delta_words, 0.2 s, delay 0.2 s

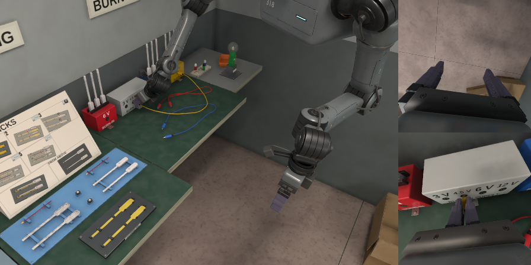R -268 866 1275, -58 71 40, 57 0 82, 11. L 250 731 620, -14 99 7, 56 2 83, 94. Base. Camera 1719, 1 63 77, 100 -2 0

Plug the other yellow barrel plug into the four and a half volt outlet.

R left 15 up 5 away 12 tipleft 1 close 11 L left 2 away 1 tipaway 0 B500500500
